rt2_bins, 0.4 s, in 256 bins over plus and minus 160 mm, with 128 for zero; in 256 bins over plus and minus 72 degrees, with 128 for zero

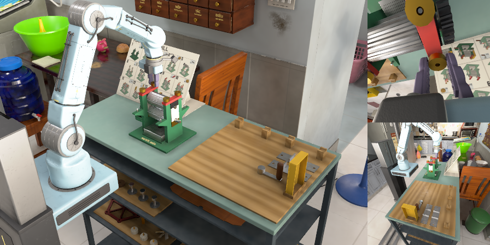R 524 7 215, 0 0 -100, 9 100 0, 25. Base. Camera -562 -1096 955, 64 57 -52, 65 -76 -3

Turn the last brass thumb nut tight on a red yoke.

0 127 128 128 128 128 128 114 128 128 128
